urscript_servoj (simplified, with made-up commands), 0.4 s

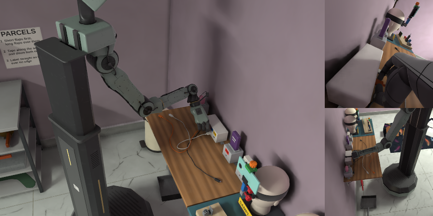R joints 13 25 68 -43 -97 112, 587 -271 21, 13 -18 -98, -57 -82 7, 4, tips 20 38 128, 24 69 132, 8 54 75, -13 51 68. Torso joints 672. Base. Camera -644 -1002 1244, 60 53 -60, 67 -74 2
servoj([0.2196, 0.4285, 1.1876, -0.7442, -1.6981, 1.9531])
rq_move(247)
set_thumb([0.020, 0.038, 0.128])
set_index([0.024, 0.069, 0.132])
set_middle([0.008, 0.054, 0.075])
set_ring([-0.013, 0.051, 0.068])
set_torso([0.672])
set_base([0.000, 0.000, 0.0000])

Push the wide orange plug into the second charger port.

servoj([0.2211, 0.4619, 1.1231, -0.7518, -1.6782, 1.9702])
rq_move(255)
set_thumb([0.026, 0.058, 0.119])
set_index([0.028, 0.050, 0.120])
set_ring([-0.014, 0.051, 0.068])
set_base([0.000, 0.000, 0.0001])
